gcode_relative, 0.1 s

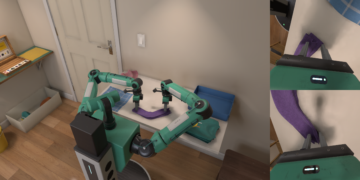R 508 -183 807, -17 -6 -98, 93 31 -18, 28. L 432 25 803, -16 -5 -99, 94 31 -17, 44. Base. Camera -604 -609 1952, 66 41 -63, 49 -87 -5

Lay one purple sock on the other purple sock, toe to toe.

T1 G91 G1 X3.4 Y1.1 Z4.1 A0.0 B0.0 C0.0 S43.7
T2 G91 G1 X3.0 Y1.7 Z3.2 A0.0 B0.0 C0.0 S43.7
